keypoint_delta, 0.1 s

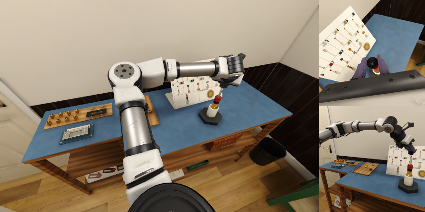R 337 351 542, 37 68 64, 87 0 -50, 30. Base. Head 13 44. Camera 631, 0 69 72, 100 0 0

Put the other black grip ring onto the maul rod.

R506507501526499485474499515 B500500500 E500500
